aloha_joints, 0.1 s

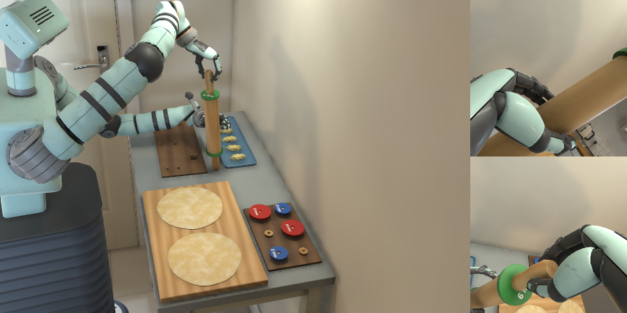R joints 130 19 -90 63 131 -123 151, 531 59 348, 9 3 -100, 75 -65 5, 19, tips 15 22 105, 18 55 105, 3 54 106. L joints 40 17 -6 68 144 -78 32, 548 71 177, -42 -87 26, -91 42 -7, 51, tips 13 -7 105, 18 -71 106, 3 -71 106. Torso joints 262. Base. Camera 140 -1233 979, 29 78 -56, 94 -33 3
[0.692, 0.305, -0.097, 1.195, 2.510, -1.357, 0.562, 0.63, 0.013, -0.007, 0.105, 0.018, -0.071, 0.106, 0.003, -0.071, 0.106, 2.276, 0.325, -1.565, 1.107, 2.288, -2.144, 2.636, 0.24, 0.015, 0.022, 0.105, 0.018, 0.055, 0.105, 0.003, 0.054, 0.106, 0.262, 0.000, 0.000, 0.000]

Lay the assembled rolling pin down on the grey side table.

[0.689, 0.301, -0.096, 1.188, 2.512, -1.363, 0.554, 0.63, 0.013, -0.008, 0.105, 0.018, -0.072, 0.106, 0.003, -0.071, 0.106, 2.277, 0.325, -1.566, 1.106, 2.288, -2.145, 2.636, 0.06, 0.016, 0.044, 0.097, 0.017, 0.041, 0.101, 0.004, 0.045, 0.103, 0.262, 0.000, 0.000, 0.000]
